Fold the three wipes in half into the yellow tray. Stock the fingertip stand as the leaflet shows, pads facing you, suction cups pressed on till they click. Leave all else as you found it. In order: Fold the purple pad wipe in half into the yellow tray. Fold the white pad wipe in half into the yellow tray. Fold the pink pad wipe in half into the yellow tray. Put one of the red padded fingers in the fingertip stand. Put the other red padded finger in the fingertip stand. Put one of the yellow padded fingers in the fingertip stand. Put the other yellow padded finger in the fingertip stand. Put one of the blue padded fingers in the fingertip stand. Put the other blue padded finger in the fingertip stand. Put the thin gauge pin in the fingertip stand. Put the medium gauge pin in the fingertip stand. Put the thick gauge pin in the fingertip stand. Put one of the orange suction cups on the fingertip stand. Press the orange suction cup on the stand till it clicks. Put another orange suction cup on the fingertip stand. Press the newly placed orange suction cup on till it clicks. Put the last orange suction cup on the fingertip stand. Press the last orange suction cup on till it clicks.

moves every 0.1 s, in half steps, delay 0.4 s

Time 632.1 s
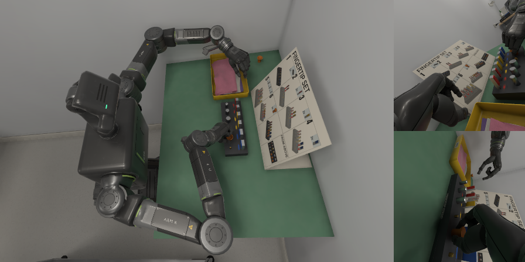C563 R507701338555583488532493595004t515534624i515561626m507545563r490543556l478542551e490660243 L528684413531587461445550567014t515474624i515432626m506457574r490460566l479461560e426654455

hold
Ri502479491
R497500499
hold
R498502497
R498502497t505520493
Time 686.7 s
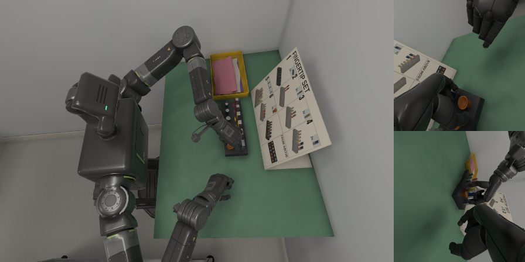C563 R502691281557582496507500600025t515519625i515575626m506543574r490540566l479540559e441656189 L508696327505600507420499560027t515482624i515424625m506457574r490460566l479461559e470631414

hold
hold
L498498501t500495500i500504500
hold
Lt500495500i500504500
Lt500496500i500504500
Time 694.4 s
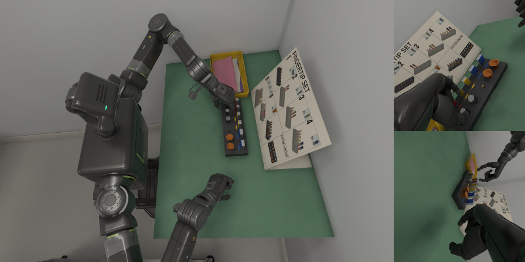C563 R502691281557582496507500600025t515519625i515575626m506543574r490540566l479540559e441656189 L505684368502600498409503541025t515481624i515426625m507456574r490460566l478461559e441634446

L537498578492482502500
L541500576492482502500
L543500577492482502500
L545502576492480502500e493504500
L544500574491480501500e498500501
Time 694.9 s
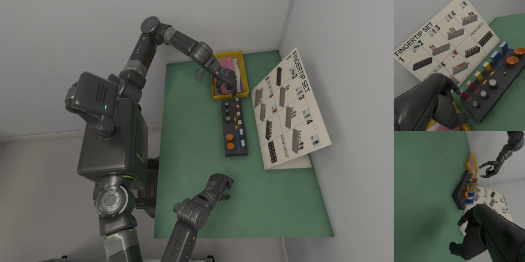C563 R502691281557582496507500600025t515519625i515575626m506543574r490540566l479540559e441656189 L509684388500600491404503528025t515481624i515426625m507456574r490460566l478461559e429640453

L546500573493480500500
L548500572492482502500
L550504568492482502500
L556508562492482502500
L564512553494484501500
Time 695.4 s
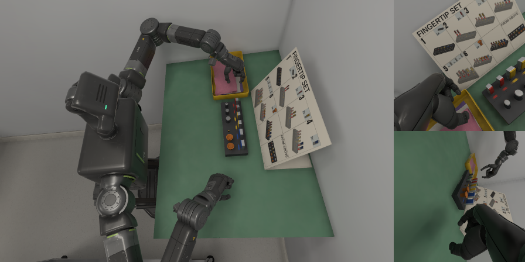C563 R502691281557582496507500600025t515519625i515575626m506543574r490540566l479540559e441656189 L520684407500599484401502513025t515481624i515426625m507456574r490460566l478461559e426642454

L573516540496486500500
L576520527497488499500e561496470
L575524513497492499500
L575524504497494499500
L572524499
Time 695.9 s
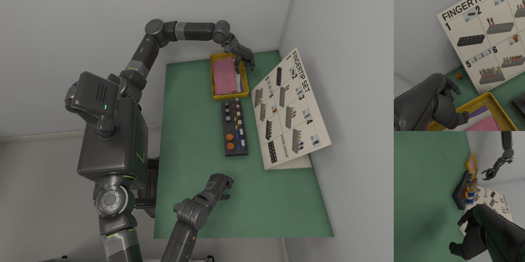C563 R502691281557582496507500600025t515519625i515575626m506543574r490540566l479540559e441656189 L534686422501597477400500499025t515481624i515426625m507456574r490460566l478461559e432643452

L564522499499494498500
L559520497
L552518497500496500500
L546514496500498500500
L540514497500496500500
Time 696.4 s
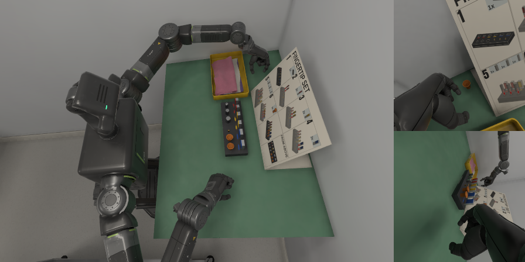C563 R502691281557582496507500600025t515519625i515575626m506543574r490540566l479540559e441657189 L552692424501597475400499493025t515481624i515426625m507456574r490460566l478461559e448645444

L535512500
L531508500
L523506500499498498500
L515504498
hold
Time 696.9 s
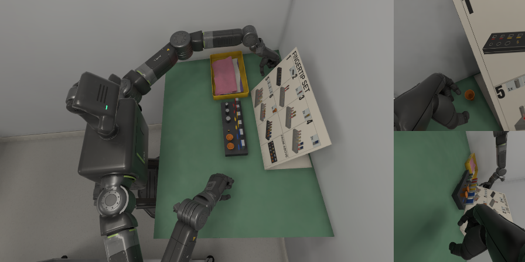C563 R502691281557582496507500600025t515519625i515575626m506543574r490540566l479540559e441656189 L565697424502597474401499490025t515481624i515426625m507456574r490460566l478461559e460649433

hold
L498496501
hold
hold
hold
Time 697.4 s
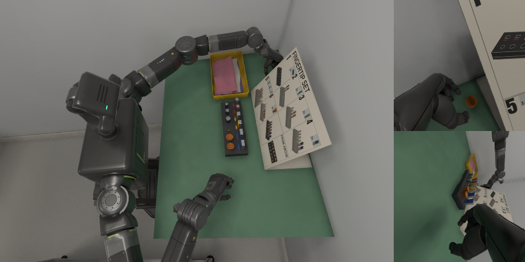C563 R502691281557582496507500600025t515519625i515575626m506543574r490540566l479540559e441656189 L569699424503596474401500489025t515481624i515426625m507456574r490460566l478461559e466651427

hold
hold
L497498499
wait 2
L496500498
L498504497
L498508497
L500510496
L500510496
L500508496
L500508496
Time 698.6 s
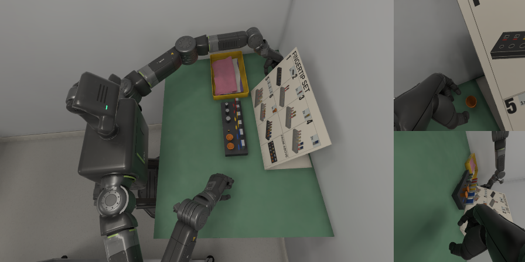C563 R502691281557582496507500600025t515519625i515575626m506543574r490540566l479540559e441656189 L569699423503596474401500489025t515481624i515426625m507456574r490460566l478461559e466651427

L497510495
L497510495
L498510497
L500510496502500499500
L499510494
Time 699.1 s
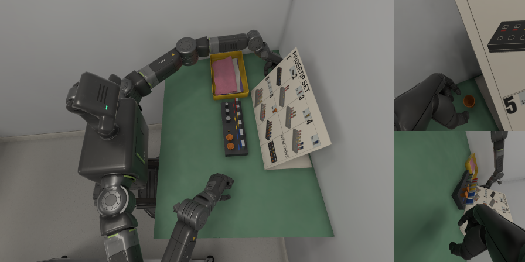C563 R502691281557582496507500600025t515519625i515575626m506543574r490540566l479540559e441656189 L570702423503596474401500489025t515481624i515426625m507456574r490460566l478461559e466653427

L499508494e503498498
L500508496
L500508493
L498508492
L498508492
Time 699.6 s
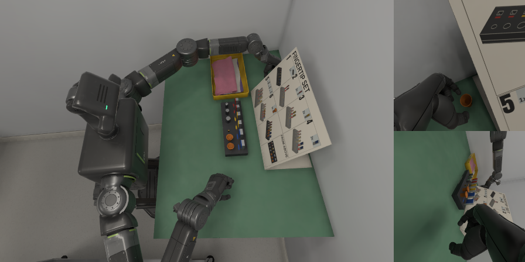C563 R502691281557582496507500600025t515519625i515575626m506543574r490540566l479540559e441656189 L570705421503597474401500489025t515481624i515426625m507456574r490460566l478461559e466654427

L498506492
L498506492
L499504494
hold
L499498498
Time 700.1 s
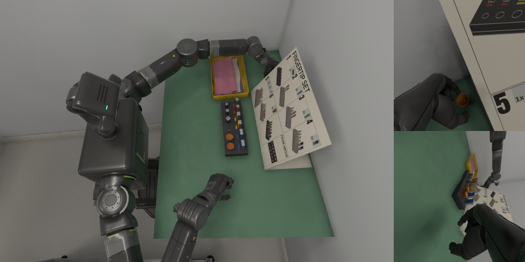C563 R502691281557582496507500600025t515519625i515575626m506543574r490540566l479540559e441657189 L570708420503597475401500489025t515481624i515426625m507456574r490460566l478461559e466654427

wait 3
Lt501496500i500502500
Lt501495500i500504500
Lt500495500
Lt500495500i500504500
Lt500496500i500504500
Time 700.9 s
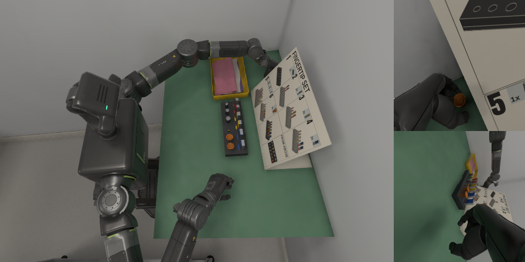C563 R502691281557582496507500600025t515519625i515575626m506543574r490540566l479540559e441657189 L570709418503597475401500489025t515481624i515426625m507456574r490460566l478461559e467655427

Lt500496500
Lt500495500i500504500
Lt500495500
Lt500496500i500504500
Lt500495500i500504500
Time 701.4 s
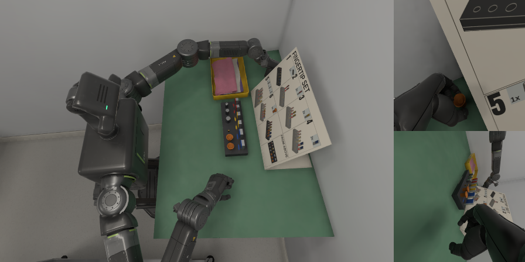C563 R502691281557582496507500600025t515519625i515575626m506543574r490540566l479540559e441657189 L570709418503597475401500489015t515474625i515431625m507456574r490460566l478461559e467655426

Lt500495500i500504500
Lt500495500i500504500
Lt500497499i500503499
Lt500493497i501507498m500500498r500499498l501499498
Lt501489495i502511496m500500497r500500497
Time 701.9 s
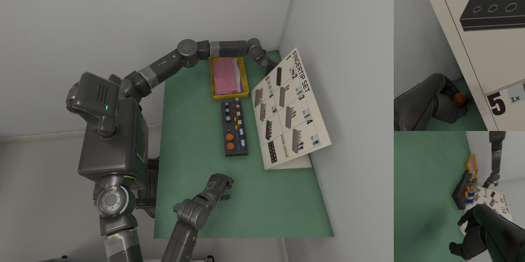C563 R502691281557582496507500600025t515519625i515575626m506543574r490540566l479540559e441657189 L570709418503597475401500489006t515468625i516437625m507456574r490460566l478461559e467655427

Lt501489496m500500497r500500497l501499497
Lm500500497r500500497
Lm500500497r500500497l500500498
Lm500500497r500500497l500500498
hold
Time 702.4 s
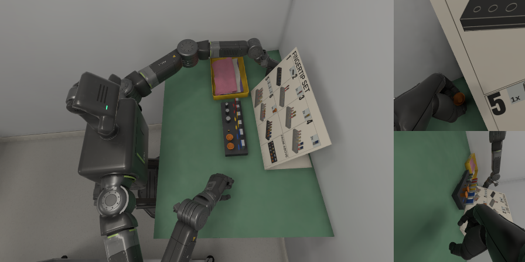C563 R502691281557582496507500600025t515519625i515575626m506543574r490540566l479540559e441657189 L570709418503597475401500489003t515465624i516438625m507456573r490460564l479460558e467655427

Lm500500497r500499497l500499498
hold
Lm500500497r500499498l500499498
hold
Lm500500497r500499498l500499498
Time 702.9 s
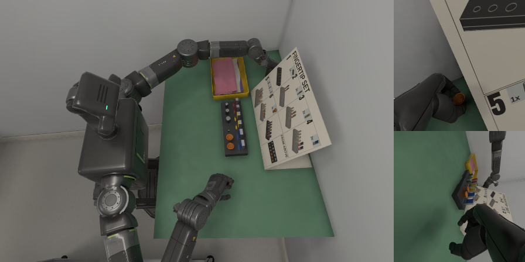C563 R502691281557582496507500600025t515519625i515575626m506543574r490540566l479540559e441657189 L570709418503597475401500489002t515465624i516440624m507456568r490460560l479460554e467655427

hold
hold
hold
hold
hold
hold
